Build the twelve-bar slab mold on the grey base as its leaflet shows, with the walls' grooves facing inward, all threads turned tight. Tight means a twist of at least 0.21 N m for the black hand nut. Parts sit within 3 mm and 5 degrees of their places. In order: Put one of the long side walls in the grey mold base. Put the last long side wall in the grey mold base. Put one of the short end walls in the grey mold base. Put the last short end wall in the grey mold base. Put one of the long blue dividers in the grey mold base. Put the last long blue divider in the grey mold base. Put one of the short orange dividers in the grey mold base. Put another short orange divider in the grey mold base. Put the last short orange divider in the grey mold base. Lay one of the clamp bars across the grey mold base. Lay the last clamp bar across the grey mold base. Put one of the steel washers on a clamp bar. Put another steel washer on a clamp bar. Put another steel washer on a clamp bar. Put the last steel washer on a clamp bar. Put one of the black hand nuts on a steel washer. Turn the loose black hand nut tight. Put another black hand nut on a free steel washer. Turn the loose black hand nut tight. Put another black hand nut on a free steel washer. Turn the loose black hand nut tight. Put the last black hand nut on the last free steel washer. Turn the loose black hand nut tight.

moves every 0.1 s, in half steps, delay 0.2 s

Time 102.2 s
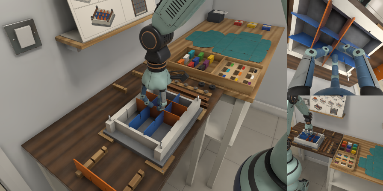C537 R510615383503600501444502417019t500483647i515508647m485509647e555488346

R464488445499500502500
R449496421
R444500412
R442502411497500501500
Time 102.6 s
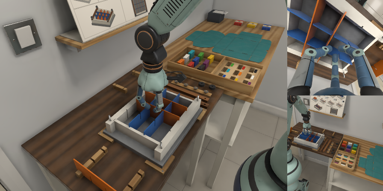C537 R506612376502600501444502417019t500482647i515509647m485509647e555487343

R442502411
R442502411
R441502408497500501500
R441502408
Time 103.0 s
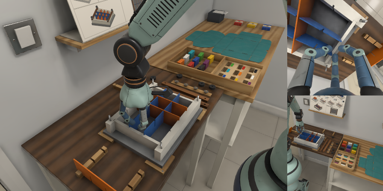C537 R493613357502600501444502417019t500482647i515509647m485509647e550488337

R442502411
R444502412496502503500
R445502415
R446502417
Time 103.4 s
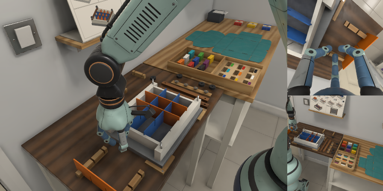C537 R480613337502600500444502417019t500482647i515509647m485509647e542491331

R457506436
R473512459
R489508481
R497502496
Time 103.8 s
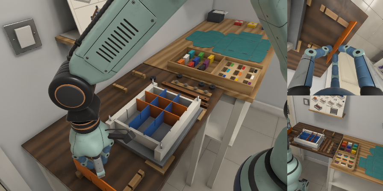C537 R469614320502600500443501418019t500482647i515509647m485509647e535495325

hold
hold
R498518504
R497534505
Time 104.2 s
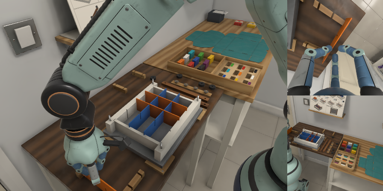C537 R468615318501600499443500418019t500482647i515509647m485509647e533496324

R498538504
R499530502
R500520500
hold
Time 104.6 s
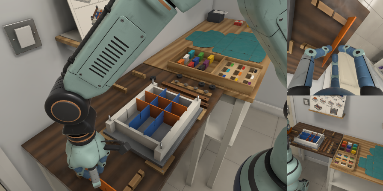C537 R467620319501600499443500418019t500482647i515509647m485509647e530499324

hold
hold
Rt500505500i495497500m505497500
hold
Rt500505500i495497500m505497500
